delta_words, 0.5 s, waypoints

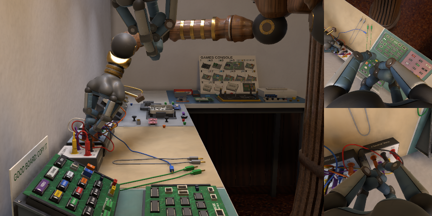R -218 275 1127, -35 90 -25, -74 -43 -52, 0, tips 0 21 149, 10 1 175, 0 -24 105, -10 0 175. L -13 19 810, 21 93 31, 97 -15 -20, 0, tips 0 -20 148, 20 0 179, 0 25 106, -20 0 179. Base. Camera 383, 0 18 98, 100 0 0

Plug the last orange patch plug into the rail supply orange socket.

R right 5 down 34 away 2 tipaway 0t500505494i481499487m500498508r519501486 L right 1 up 1t500494495i500500500m500501507r500500499 B500500500
